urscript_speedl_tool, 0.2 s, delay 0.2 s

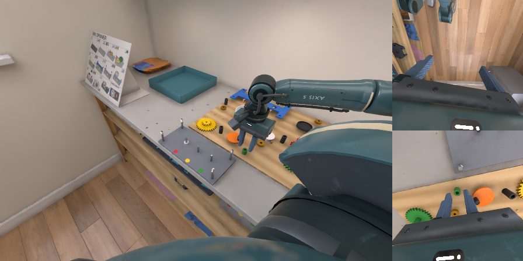R 171 409 382, 0 100 0, -74 0 67, 28. L -370 308 -31, 0 100 0, -81 0 -59, 110. Base. Head -36 42. Camera 458, 0 67 75, 100 0 0

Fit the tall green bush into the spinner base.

speedl(in_tool([-0.001, 0.002, 0.027, 0.00, 0.00, 0.00]), a=5) # right
rq_move(189) # right
speedl(in_tool([0.000, 0.000, 0.000, 0.00, 0.00, 0.00]), a=5) # left
rq_move(0) # left
set_base([0.000, 0.000, 0.00])
set_head([0.00, 0.00])
